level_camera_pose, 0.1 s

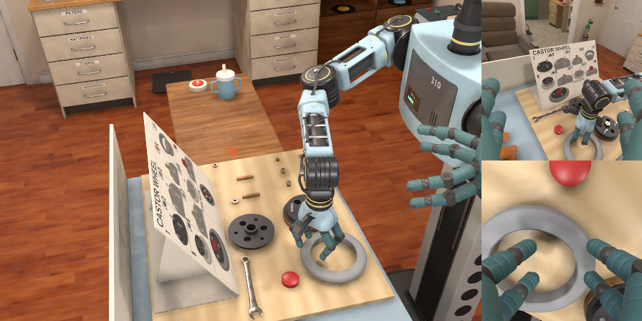R 139 874 785, 0 100 0, -78 0 63, 46, tips 19 -31 131, 19 31 131, -19 31 132, -19 -31 131. L 267 496 605, -88 27 38, 37 -11 92, 112, tips 19 66 131, 19 -66 131, -19 -66 131, -19 66 131. Base. Camera 942, -3 62 79, 100 4 0
R535719446500600500422500563046t500500500i500500500m500500500r500500500 L567624401412527538537489592112t500500500i500500500m500500500r500500500 B500500500

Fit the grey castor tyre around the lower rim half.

R533716448500600500416500555045
